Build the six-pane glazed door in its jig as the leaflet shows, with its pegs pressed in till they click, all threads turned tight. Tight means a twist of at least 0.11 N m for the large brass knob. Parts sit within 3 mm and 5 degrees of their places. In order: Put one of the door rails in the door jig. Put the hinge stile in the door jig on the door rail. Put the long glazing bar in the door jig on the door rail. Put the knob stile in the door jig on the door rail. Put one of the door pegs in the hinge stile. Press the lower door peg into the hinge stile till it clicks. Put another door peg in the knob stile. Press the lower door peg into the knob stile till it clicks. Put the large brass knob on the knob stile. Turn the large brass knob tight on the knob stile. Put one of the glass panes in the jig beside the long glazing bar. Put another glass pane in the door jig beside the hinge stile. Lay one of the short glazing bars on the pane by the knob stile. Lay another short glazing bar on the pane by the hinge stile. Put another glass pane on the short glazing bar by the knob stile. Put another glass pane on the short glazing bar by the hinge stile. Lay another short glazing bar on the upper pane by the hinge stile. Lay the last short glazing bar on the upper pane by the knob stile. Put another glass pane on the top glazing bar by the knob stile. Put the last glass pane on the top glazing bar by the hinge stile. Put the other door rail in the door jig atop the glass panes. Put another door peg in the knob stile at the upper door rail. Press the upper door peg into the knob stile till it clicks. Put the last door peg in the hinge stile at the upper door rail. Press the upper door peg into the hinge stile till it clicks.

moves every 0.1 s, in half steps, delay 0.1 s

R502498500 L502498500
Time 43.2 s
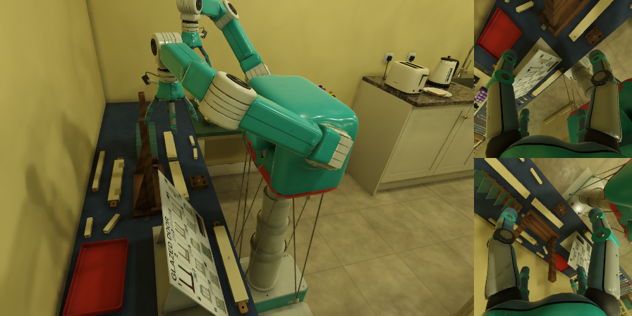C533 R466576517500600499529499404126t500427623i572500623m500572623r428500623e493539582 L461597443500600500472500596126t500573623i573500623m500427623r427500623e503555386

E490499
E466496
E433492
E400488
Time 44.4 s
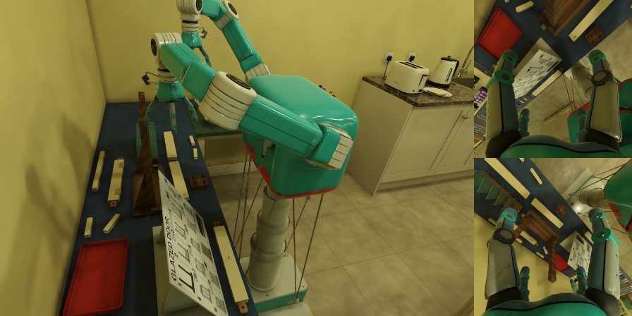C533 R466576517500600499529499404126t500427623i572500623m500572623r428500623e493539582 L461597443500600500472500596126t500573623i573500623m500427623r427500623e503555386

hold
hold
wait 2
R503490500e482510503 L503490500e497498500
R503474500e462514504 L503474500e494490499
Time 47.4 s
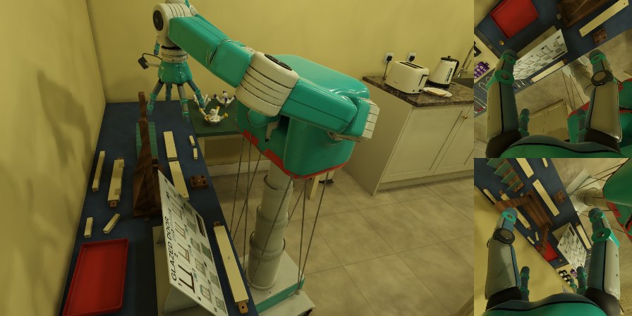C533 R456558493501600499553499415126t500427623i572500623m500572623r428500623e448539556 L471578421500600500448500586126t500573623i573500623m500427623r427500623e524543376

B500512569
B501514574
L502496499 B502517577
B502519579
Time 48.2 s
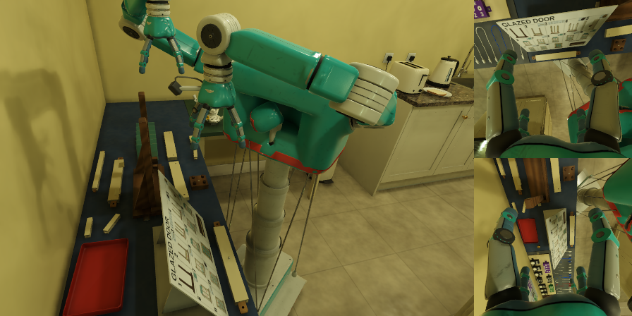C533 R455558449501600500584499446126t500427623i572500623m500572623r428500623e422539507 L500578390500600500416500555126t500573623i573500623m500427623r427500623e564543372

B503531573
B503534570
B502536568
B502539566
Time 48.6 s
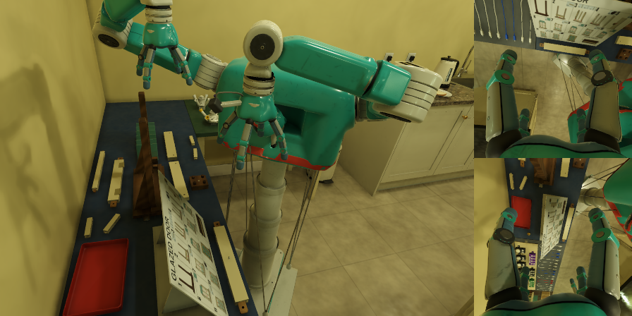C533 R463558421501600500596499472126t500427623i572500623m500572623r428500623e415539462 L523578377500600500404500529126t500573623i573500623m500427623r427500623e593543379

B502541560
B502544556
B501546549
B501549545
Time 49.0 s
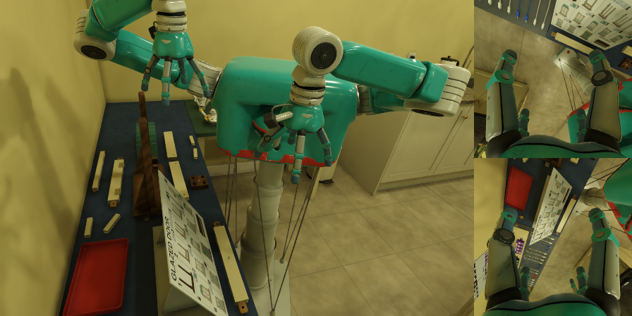C533 R475558400501600500600499495126t500427623i572500623m500572623r428500623e419539430 L543578371500600500400500507126t500573623i573500623m500427623r427500623e611543389

B501551539
B500553533
B499555528
B498557523
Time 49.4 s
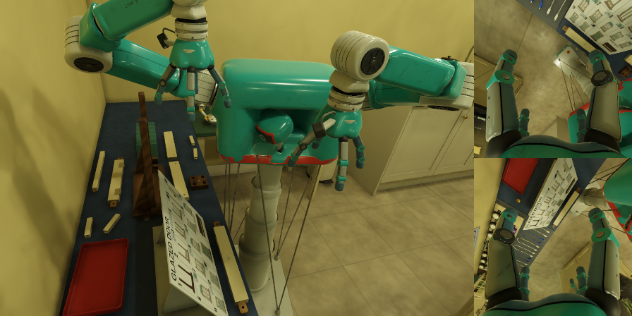C533 R487558386501600501599499511126t500427623i572500623m500572623r428500623e427539406 L559578368500600500400500490126t500573623i573500623m500427623r427500623e622543397

B498559516
B497561514
B497562509
R499496504 B497563505
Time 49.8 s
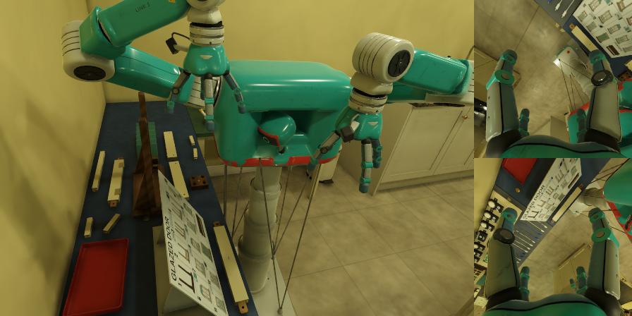C533 R492558381501600501598499518126t500427623i572500623m500572623r428500623e430539397 L565578368500600500401500484126t500573623i573500623m500427623r427500623e626543401

B496563502
B494564493
B483564496
B466561518
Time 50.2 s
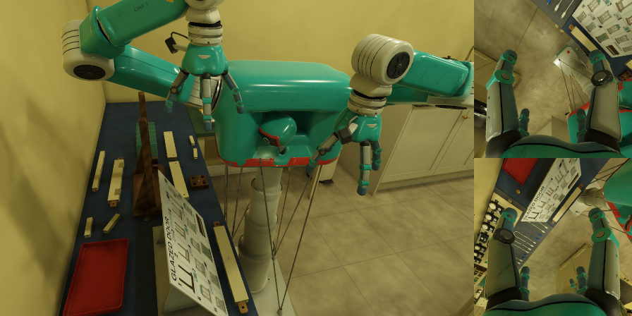C533 R490558382501600501599499515126t500427623i572500623m500572623r428500623e429539399 L562578367500600501401500487126t500573623i573500623m500427623r427500623e626543399

B454558526
L503494511 B446557526
B443556525
B446556525
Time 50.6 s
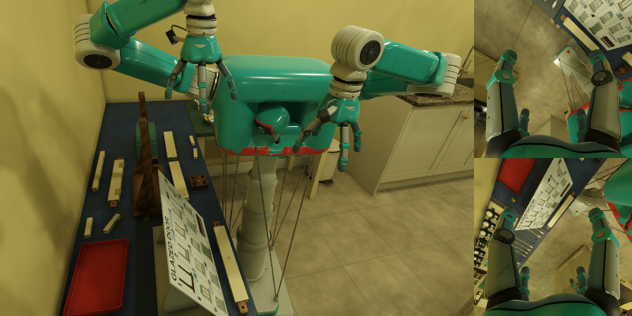C533 R487557402501600500599499515126t500427623i572500623m500572623r428500623e426539417 L559578387500600500401500487126t500573623i573500623m500427623r427500623e622543414

B455555525
B468555525
hold
B491555520
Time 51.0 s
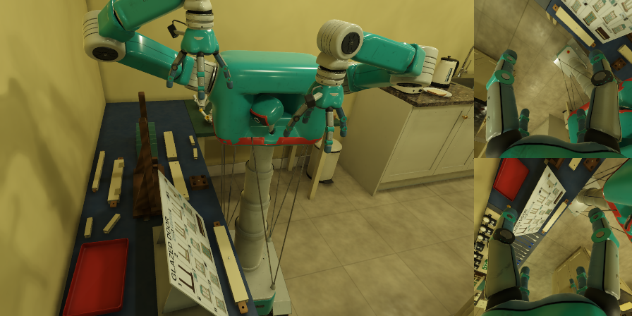C533 R486557416501600500599499516126t500427623i572500623m500572623r428500623e425539431 L558578402500600500401500485126t500573623i573500623m500427623r427500623e621543432

B494554502
L499498501 B494555482
B494554471
R492496512 L492494512 B493552474
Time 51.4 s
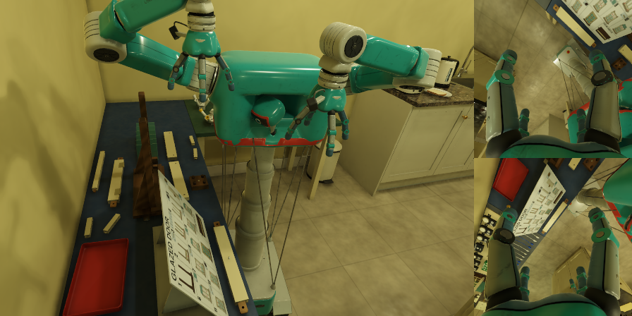C533 R484558417501600501599499512126t500427623i572500623m500572623r428500623e424539434 L556578400500600501401500489126t500573623i573500623m500427623r427500623e620543431

R503498500 B493550470
B494550458
L496498499 B494549450
R495498506 B494546446
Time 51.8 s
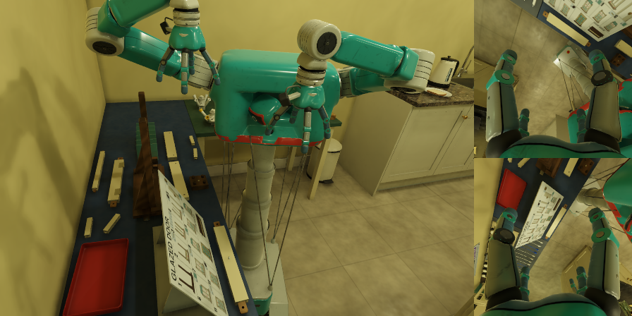C533 R472558429501600501600499496126t500427623i572500623m500572623r428500623e416539458 L540578401500600500400500505126t500573623i573500623m500427623r427500623e608543420

B493543451
B494540445
B494539438
R497498501 L497498501 B495537430
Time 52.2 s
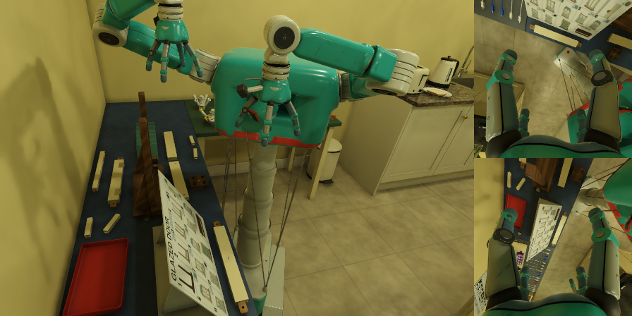C533 R463558444501600500598499481126t500427623i572500623m500572623r428500623e412539478 L526578405500600500402500521126t500573623i573500623m500427623r427500623e597543414

B495533432
B496530429
R501498498 B497528423
B497526420
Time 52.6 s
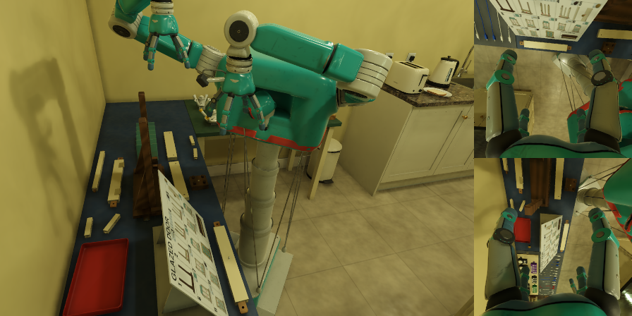C533 R453558469501600500590499456126t500427623i572500623m500572623r428500623e413540518 L503578415500600500411500545126t500573623i573500623m500427623r427500623e572543405

R499498504 L499498504 B497523419
B498519427
B499517426
B500515422
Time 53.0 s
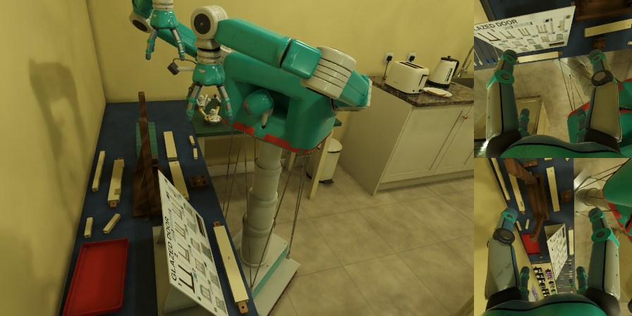C533 R449558492501600500577499437126t500427623i572500623m500572623r428500623e422540549 L486578428500600500423500564126t500573623i573500623m500427623r427500623e551543402

B501513422
B501511429
B501508436
B502506443
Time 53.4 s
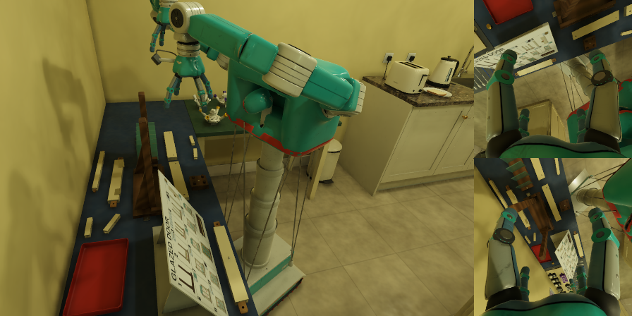C533 R450558514501600499562499422126t500427623i572500623m500572623r428500623e436540575 L473578443500600500439500579126t500573623i573500623m500427623r427500623e531543404

B503504448
B503502452
R498498501 B503501459
B502500467
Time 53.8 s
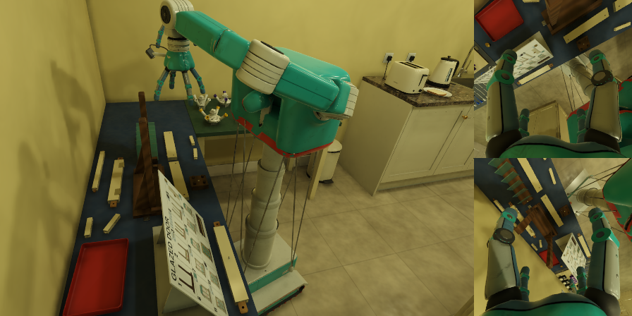C533 R453558526501600499551499414126t500427623i572500623m500572623r428500623e446540589 L466578453500600500450500587126t500573623i573500623m500427623r427500623e518543407

B502498475
B502497484
R501496497 L502496499 B501497492
L504496500
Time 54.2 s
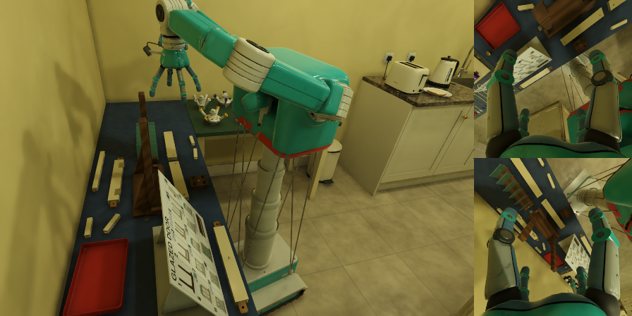C533 R453558530501600499547499412126t500427623i572500623m500572623r428500623e450540593 L463578457500600500455500589126t500573623i573500623m500427623r427500623e513543408

R505496502
hold
hold
hold
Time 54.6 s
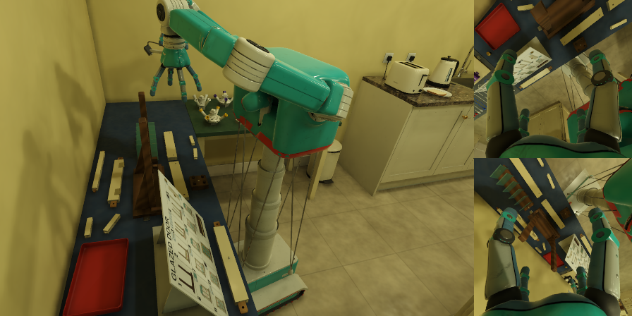C533 R454558530501600499546499411126t500427623i572500623m500572623r428500623e451540594 L463578457500600500455500589126t500573623i573500623m500427623r427500623e513543408

hold
hold
B500500500 E504501
E522505
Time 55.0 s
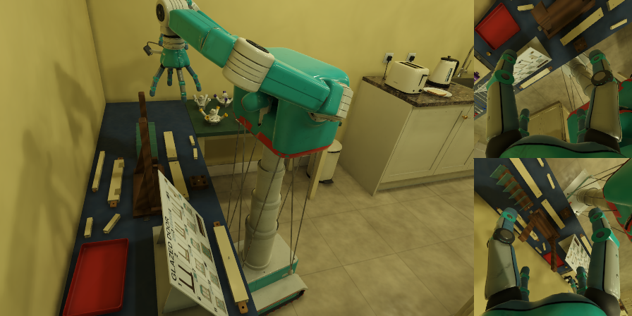C533 R454558530501600499546499411126t500427623i572500623m500572623r428500623e451540594 L463578457500600500455500589126t500573623i573500623m500427623r427500623e513543408

E552511
E587518
E616524
E633528
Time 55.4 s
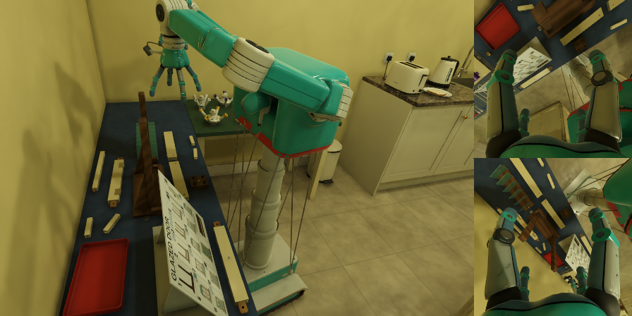C533 R454558530501600499546499411126t500427623i572500623m500572623r428500623e451540594 L463578457500600500455500589126t500573623i573500623m500427623r427500623e513543408

E635529
E623526
E596520
E560512
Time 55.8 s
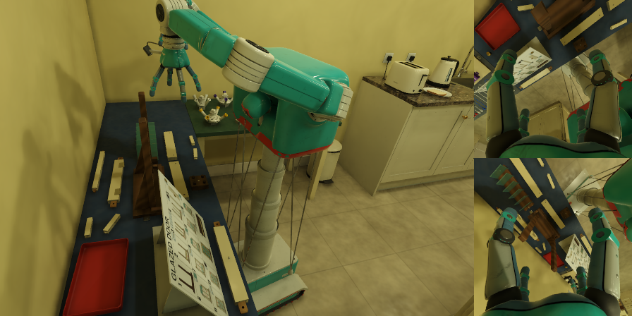C533 R454558530501600499546499411126t500427623i572500623m500572623r428500623e451540594 L463578457500600500455500589126t500573623i573500623m500427623r427500623e513543408

hold
hold
hold
hold
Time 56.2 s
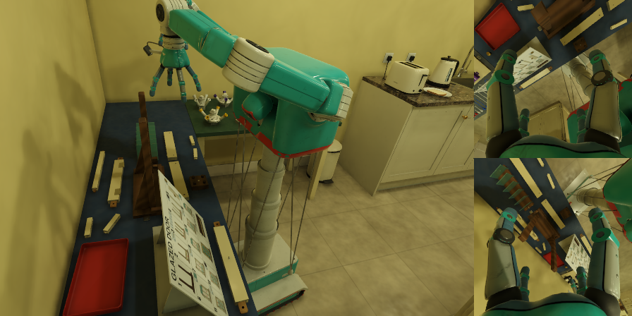C533 R454558530501600499546499411126t500427623i572500623m500572623r428500623e451540594 L463578457500600500455500589126t500573623i573500623m500427623r427500623e513543408

hold
hold
hold
L502498501502500501500
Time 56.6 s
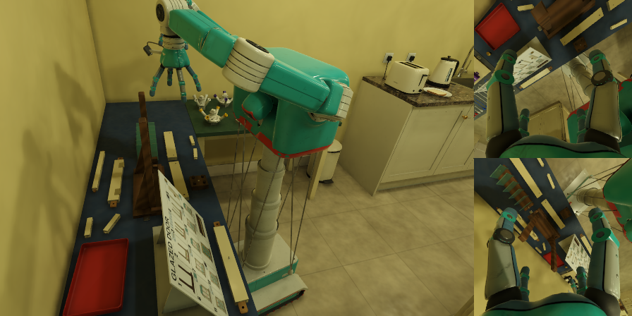C533 R454558530501600499546499411126t500427623i572500623m500572623r428500623e451540594 L463578457500600500455500589126t500573623i573500623m500427623r427500623e513543408

L504498502507500499500
L506500505513498498500
L508500506520496497500e508504480
L510498507529494497500e517504468
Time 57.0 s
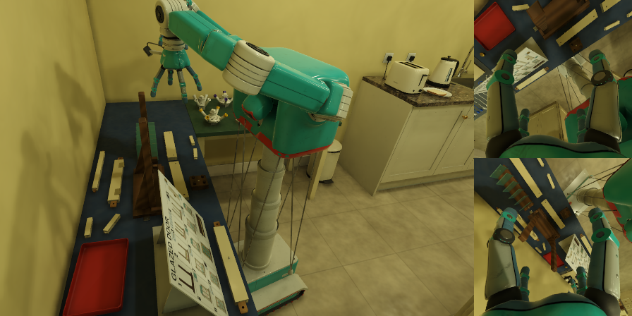C533 R453558530501600499546499411126t500427623i572500623m500572623r428500623e451539594 L464578458502600509453492588126t500573623i573500623m500427623r427500623e514544405

L512496511536492496500e518510462
L514492512541490494500e519516458
L514482512548486494500e525518452
L517476511556482493500e531524444
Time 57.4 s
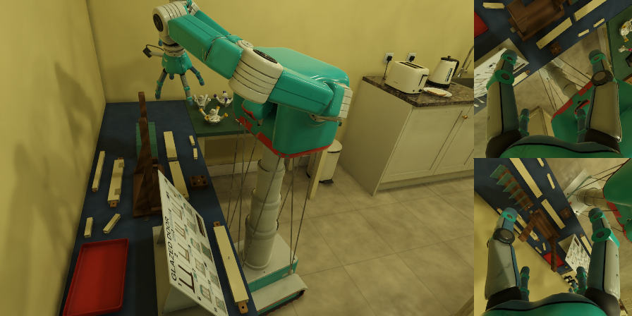C533 R453558530501600499546499411126t500427623i572500623m500572623r428500623e451540594 L466577461503592539446469578126t500573623i573500623m500427623r427500623e518547396

L516464508561478491500e540524440
L513454500565474488500e545526440
L509442491568468486500e552528439
L502434479572462483500e559530438
